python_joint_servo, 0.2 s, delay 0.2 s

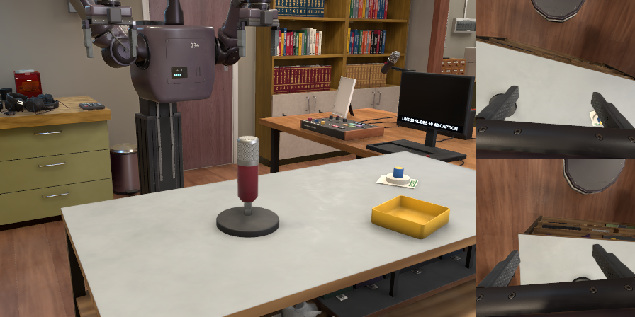R joints 8 146 10 109 -84 59 114, 358 -366 1180, 0 0 -100, 0 100 0, 110. L joints 147 -5 -133 68 -77 69 148, 511 22 1178, 0 0 -100, 0 100 0, 110. Torso joints 674. Base. Camera 1527 -827 1212, -77 58 -26, 61 80 0
right.servo_j([0.142, 2.555, 0.177, 1.911, -1.464, 1.026, 1.992])
right.gripper.move(0.110)
left.servo_j([2.574, -0.087, -2.321, 1.190, -1.342, 1.208, 2.575])
left.gripper.move(0.110)
torso.move(0.674)
base.move(0.000, 0.000, 0.000)

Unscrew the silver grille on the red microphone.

right.servo_j([0.131, 2.555, 0.174, 1.902, -1.460, 1.025, 1.987])
left.servo_j([2.568, -0.103, -2.335, 1.173, -1.339, 1.220, 2.569])
base.move(0.007, -0.004, -0.012)
